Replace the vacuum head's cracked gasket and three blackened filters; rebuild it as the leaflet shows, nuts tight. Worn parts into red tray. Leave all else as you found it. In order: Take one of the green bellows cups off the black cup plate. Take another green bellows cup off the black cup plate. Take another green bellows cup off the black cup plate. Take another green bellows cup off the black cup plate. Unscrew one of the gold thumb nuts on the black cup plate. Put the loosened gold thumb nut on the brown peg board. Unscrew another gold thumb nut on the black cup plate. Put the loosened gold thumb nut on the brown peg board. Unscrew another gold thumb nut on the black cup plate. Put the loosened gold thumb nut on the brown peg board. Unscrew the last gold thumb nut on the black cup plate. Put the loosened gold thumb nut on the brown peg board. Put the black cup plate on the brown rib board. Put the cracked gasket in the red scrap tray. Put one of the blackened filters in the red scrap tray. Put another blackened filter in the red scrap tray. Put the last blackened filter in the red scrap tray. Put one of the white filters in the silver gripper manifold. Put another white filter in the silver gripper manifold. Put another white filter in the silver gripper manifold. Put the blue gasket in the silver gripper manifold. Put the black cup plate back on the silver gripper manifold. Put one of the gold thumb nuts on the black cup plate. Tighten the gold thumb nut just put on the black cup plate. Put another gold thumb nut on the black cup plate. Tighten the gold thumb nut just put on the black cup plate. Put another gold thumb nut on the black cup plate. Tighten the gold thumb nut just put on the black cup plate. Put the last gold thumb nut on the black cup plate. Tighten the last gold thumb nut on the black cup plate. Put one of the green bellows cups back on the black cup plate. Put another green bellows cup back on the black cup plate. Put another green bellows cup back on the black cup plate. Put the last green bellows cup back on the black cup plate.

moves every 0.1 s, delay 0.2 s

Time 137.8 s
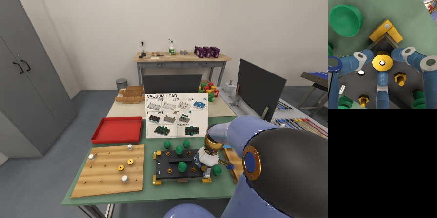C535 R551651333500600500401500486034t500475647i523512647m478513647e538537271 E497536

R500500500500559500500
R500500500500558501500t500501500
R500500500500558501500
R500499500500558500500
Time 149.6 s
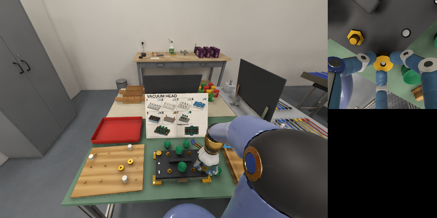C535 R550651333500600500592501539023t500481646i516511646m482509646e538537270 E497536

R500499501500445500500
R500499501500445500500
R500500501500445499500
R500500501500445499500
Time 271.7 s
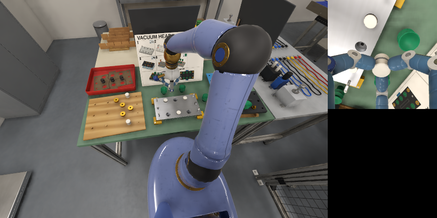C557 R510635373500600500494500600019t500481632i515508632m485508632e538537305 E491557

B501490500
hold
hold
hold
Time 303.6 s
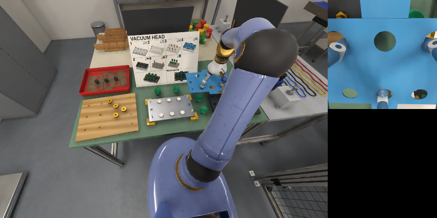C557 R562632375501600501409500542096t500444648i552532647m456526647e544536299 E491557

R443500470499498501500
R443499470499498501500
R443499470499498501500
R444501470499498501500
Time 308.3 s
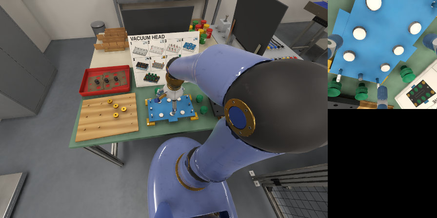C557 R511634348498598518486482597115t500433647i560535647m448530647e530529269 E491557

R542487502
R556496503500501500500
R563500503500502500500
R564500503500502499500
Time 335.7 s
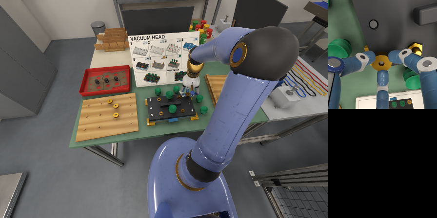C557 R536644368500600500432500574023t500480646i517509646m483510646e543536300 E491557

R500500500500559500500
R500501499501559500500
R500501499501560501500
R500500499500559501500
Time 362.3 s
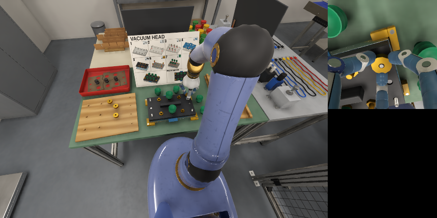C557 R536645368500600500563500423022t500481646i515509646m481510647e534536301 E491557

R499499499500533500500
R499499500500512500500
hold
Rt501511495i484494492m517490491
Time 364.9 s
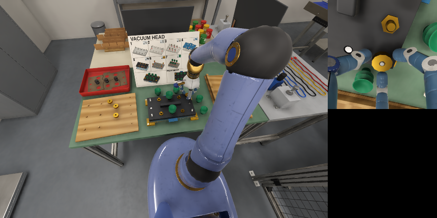C557 R536645368500600501491499600036t500474646i522513647m477513647e543536301 E491557

R500499500500489500500
hold
hold
Rt500502500i497499500m503499500
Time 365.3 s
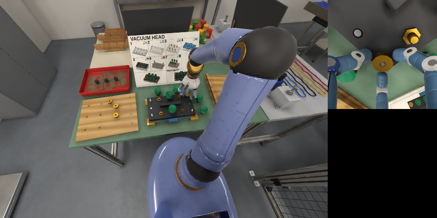C557 R536645368500600501453499588036t500474646i522513647m477513647e544536301 E491557

Rt500504500i495497500m505498500
R500500500t500504500
Rt500504501i495497500m505497500
Rt500504500i499500499m505497499
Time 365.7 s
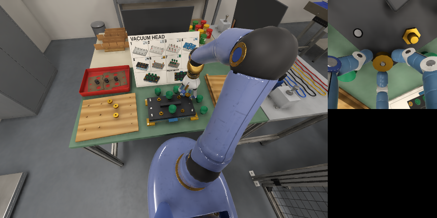C557 R536645368500600501454499589029t500477646i519511647m481511647e544536301 E491557

Rt500505500m505497500
Rt500506497i491495496m507496496
Rt500514493i479488489m518490489
Rt500521489i471483482m526485482
hold
R500499500500503500500
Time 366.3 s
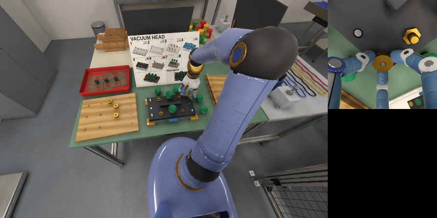C557 R536645368500600501454499589023t500481646i518510646m484509646e544536301 E491557

R500499500500516500500m525487484
R500499500500529500500
R500499500500535500500
R500499500500537500500t500521488i471484481m526486482e498500500
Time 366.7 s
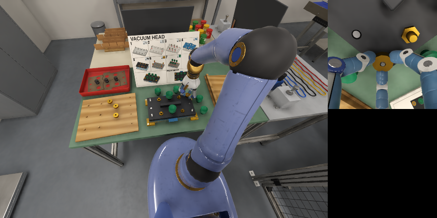C557 R536646368500600500469500595022t500481646i518510646m485509646e543536301 E491557

R500499500500537500500
R500499500500537500500t500524486i469482478m529485479
R500499501501533500500t500526484i466480474m532484476
R500499501501530500500t500524487i469482478m529485480
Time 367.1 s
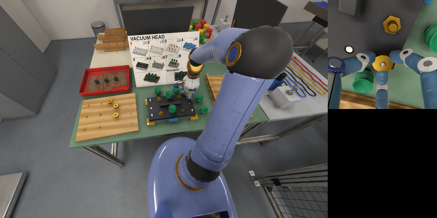C557 R536646368500600500523500597021t500481646i517510646m485508646e542536301 E491557

R499499501500529500500t500526484i466481474m532484476
R499499501500529500500t500527483i464480472m533483474
R500499501501529500500
R500499502501528500500
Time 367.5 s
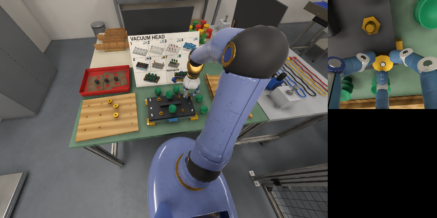C557 R536646368500600500564500577021t500481646i518509646m485509646e540536301 E491557

R500499502500528500500i464481473m532482475
R500499502500529500500
R500499502500529500500
R500499502501529500500
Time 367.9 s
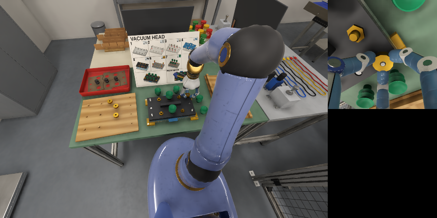C557 R536646368501600500590500543021t500481646i519508646m486509646e538536301 E491557

R500499503501529500500i462484473
R500498503500528500500m529480476
R501499503500521500500
R501499501500514500500t501527484i461488473m529475474
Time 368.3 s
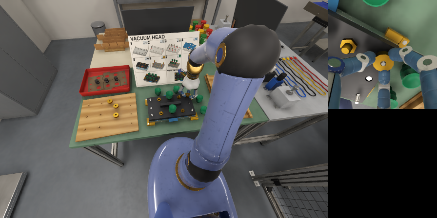C557 R536646368500600500600500502022t500481646i520506646m488512645e536536302 E491557

R501499500501510500500
R501499501500510500500t501526484i461491473m528472473
R501499500500510500500t501526485i461493474
R501499500500511500500t501526485i461494474m527470473
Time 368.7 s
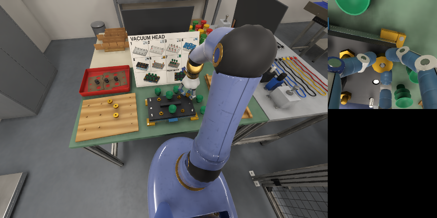C557 R536646368500600500598500481021t500482645i518503646m488515646e536536301 E491557

R501499500500517500500t501526484i461495474m526469473
R501499500500523500500t501526485i460496474m525467473
R501498499501520500500t501526485i460498474m524466473
R501498499501515500500t501526484i459499474m524465472
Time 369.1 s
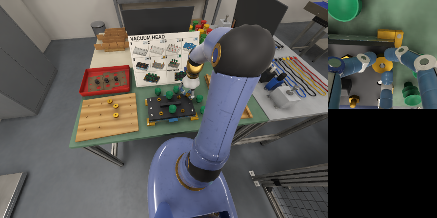C557 R536646368500600499592499460021t500482645i518501645m489516646e535536302 E491557

R501499499500512500500t501526484i459500474m523464472
R500500500500497500500t501526485i459501474m523463472
Rt501526484i459502474m523462471
R500499499t502526485i459502474m523462471
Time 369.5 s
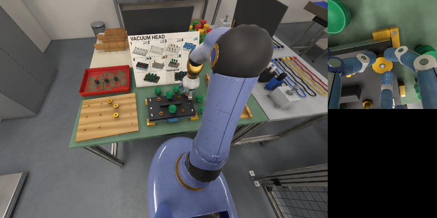C557 R536646368500600500583500444021t500482645i517501645m489516646e534536301 E491557

Rt502526484i459502474m523462470
Rt502526484i459503474m523461470
Rt501519490i467500482m522470478
R500499499500500500500t500506498i491499497m507492497
R500499499500499500500t500499500i501500500m500500501
R500500499500499500500t500499500i501501500m499500500
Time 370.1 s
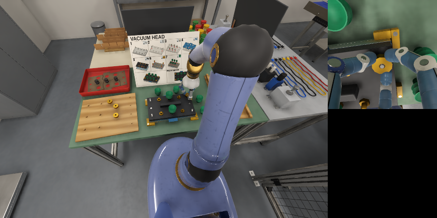C557 R536646368500600500586500450021t500482645i517502645m487515646e534536301 E491557

R500500499500499500500t500498500i501502500m498500500
R500499500500499500500t500498499m497500499
R500497500t500494500i505507500m492501500
R500489500t500491501i508510500m490500500
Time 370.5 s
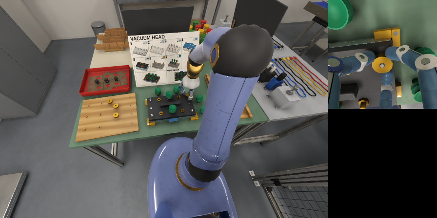C557 R536646368500600500588500452026t500479646i520503646m486517647e535536301 E491557

R498478499t500493501i507512500m491499500
R493467497t500497501i503507500
R482463494500497500500
R463474489500484500500i499500500m499499500
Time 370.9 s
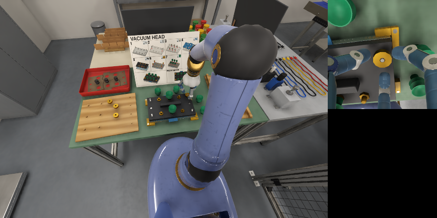C557 R535639368500600500588500452042t500471646i527513646m476516646e534534296 E491557

R446489484500471500500
R440498482499461500500t500499500
R439499482499455500500
R438500482499453500500
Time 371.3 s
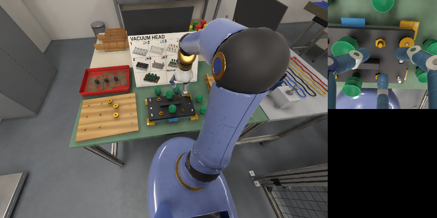C557 R518630363501600501598500480043t500471647i526514646m475515646e530532289 E491557

R438501482500452500500
R438501482500452501500
R439500482499453501500
R438500482499453501500
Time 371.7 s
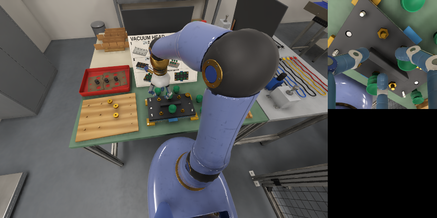C557 R491630355501600501587499549043t500470647i526514646m475515646e526532290 E491557

R439500482499453501500
R438500482500452501500
R438500482500453501500
R438500481500453501500e477516525
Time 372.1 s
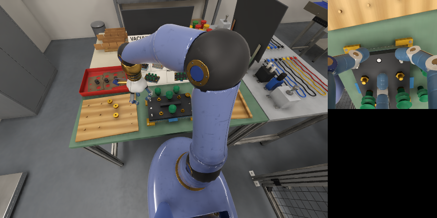C557 R464630347501600500533500594043t500470647i526514646m475515646e518535297 E491557

R442505483500454501500
R455521487500455501500
R470536491500461500500
R486537497500478501500
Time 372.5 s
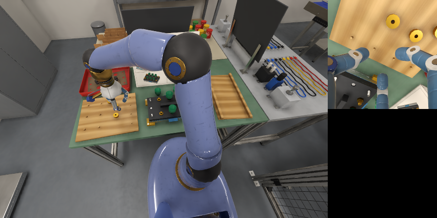C557 R438632339500600500463500593043t500470647i526514646m475515646e507543308 E491557

R496530500
R501516501
R501504500
hold
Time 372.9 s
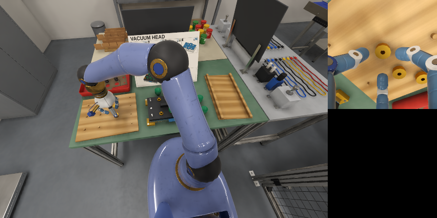C557 R433646338500600500439500579043t500470647i526514646m475515646e502548313 E491557

hold
R500507502
R500515502
R500518502
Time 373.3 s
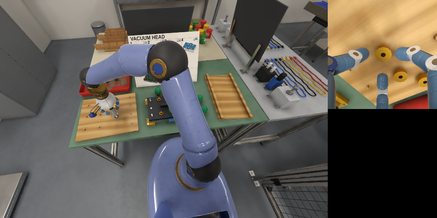C557 R433646338500600500439500579043t500470647i526514646m475515646e502549313 E491557

R500515501
R500509500
hold
hold
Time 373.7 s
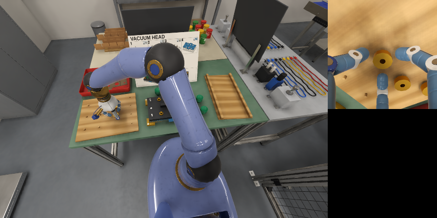C557 R433653338500600500439500579043t500470647i526514646m475515646e501551315 E491557

hold
Rt500505500i496498500m504498500
hold
Rt500505500
Rt500505500i496498500m504498500
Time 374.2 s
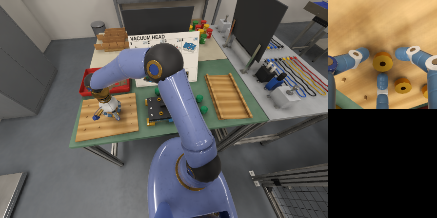C557 R433653338500600500439500579040t500472647i525514646m476514646e501551315 E491557

Rt500505500i496498500m503498500
Rt500505500m503498500
Rt500505500i496498500m504497500
Rt500501500i496498500
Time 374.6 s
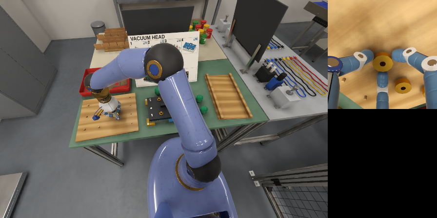C557 R433653338500600500439500579029t500479647i520511646m480512646e501551315 E491557

Rt500501499i500501500m500499500
Rt500506497i494497497m506496497
Rt500512495i488493494m512493494
Rt500514494i484490491m516491491
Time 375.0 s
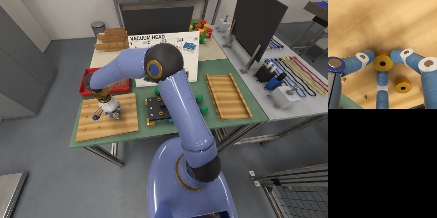C557 R433653338500600500439500579026t500480647i519511646m481511647e501551315 E491557

R500494500
R500485500
R501473500
R501460500t500508497i489494495m509495496
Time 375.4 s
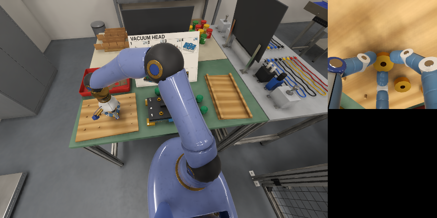C557 R433651338500600500439500579023t500482646i518510646m483510645e501550314 E491557

R500455500
R500456500t500510496i487493494m511494495
R500463500t500511495i486492493m513493494
R500472500t500513494i484491492m515492493
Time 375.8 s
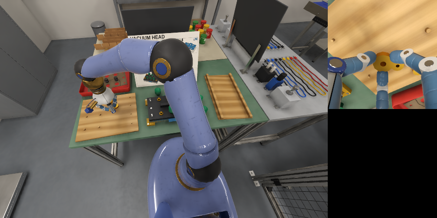C557 R433633338499600500439499579023t500481646i518510646m483510646e505545309 E491557

R500483500
R500493500t500512494
hold
hold
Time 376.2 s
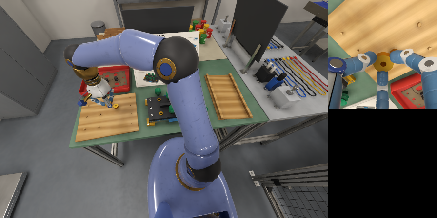C557 R433625338499600500439500579023t500482646i518510646m483510646e506543307 E491557

hold
R501499500500499500500
R502499500500496500500
R505500500500492500500
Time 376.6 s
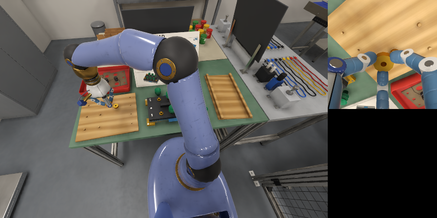C557 R433625338500600500439500579023t500482646i518510646m483510646e506543307 E491557

R507500501500489500500
R509500501500486500500e505496497
R511501501500482499500e505495494
R514500500500478499500e506494492
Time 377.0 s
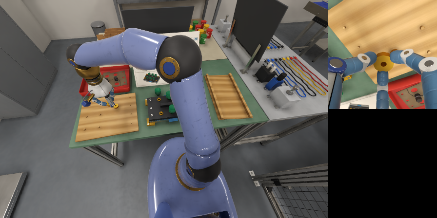C557 R436625338499600500427500568023t500482646i518510646m483510646e509542306 E491557

R516500501500474500500e508493491
R518500501500472500500t500511495i484490491m515492492e509492490
R520500501500470500500e509492489
R521500500500468499500e509493488
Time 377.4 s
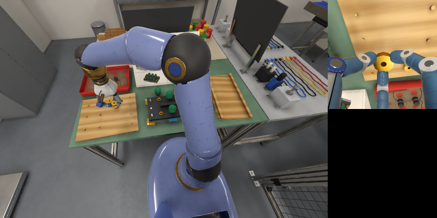C557 R443625339500600500407500536023t500482646i518510646m483511646e512539302 E491557

R522501500500466499500e509493487
R523501500499464499500e509493486
R524500500499464499500e509493485
R525500499500463500500e510493484
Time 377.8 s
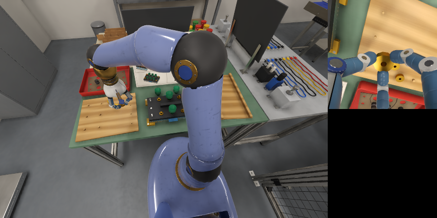C557 R452626339500600499401500486023t500482646i518510646m483511646e516536296 E491557

R526500498500462500500e511493483
R526500498500463499500e509494484
R524500498500464499500e508494484
R524501497500464499500
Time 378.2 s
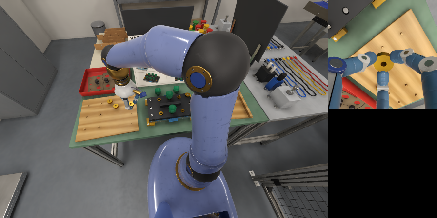C557 R463626338500600499423499436023t500482646i518510646m483511646e521533289 E491557

R523501496501465499500
R522500496500467500500
R520500496500469500500
R519501497500472499500
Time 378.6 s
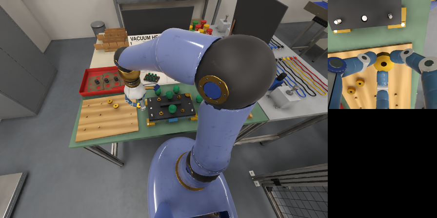C557 R473626337500600499466499406022t500482646i518510646m483510645e525531283 E491557

R517501496500475499500
R514500496500478500500
R512500496500481500500
R510501497500485499500
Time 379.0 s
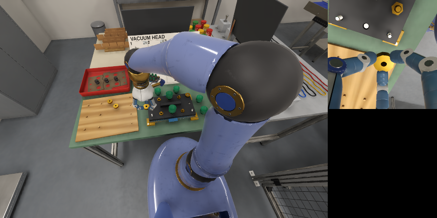C557 R481627335500600500503500400022t500482646i518510646m483510645e527530277 E491557

R507501498500489499500m514494493
R504500499500493500500t501509496i486492493m512495495
R502499499500496500500t501507497i489493494m510497496
Ri488493494
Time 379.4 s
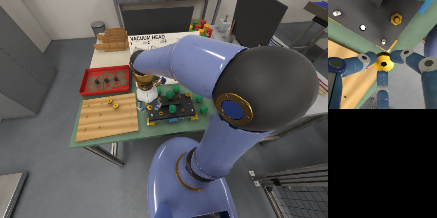C557 R484627334500600500521500402023t500482646i518510646m483510646e528529275 E491557

R500500500500500500500
hold
hold
R500514500500495500500
R500528501500490500500
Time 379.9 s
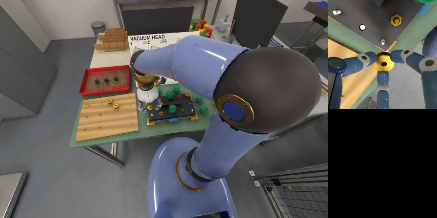C557 R484627334500600500522500403023t500482646i519510646m484511646e528529275 E491557

R500531501500489500500t501508497i486492493
R500526501501491500500t501509496i484491492m512494494
R500514500501495500500t501510496i483490491m514494494
Rt501511495i482490490m514493493
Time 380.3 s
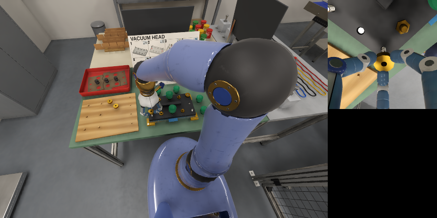C557 R484639334500600500536500407023t500482646i519510646m484511646e526530282 E491557

Rt501509496i484491492m512495495
Rt501507497i486493493m509496496
R501500500t501507497
R501502500t501507497
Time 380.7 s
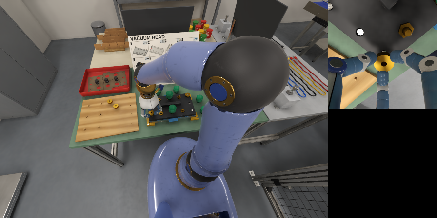C557 R484640334500600500538500407023t500482646i519510646m484510646e526530282 E491557

R500503500t501507497i486492493
R500504500
R500504500
R500504500
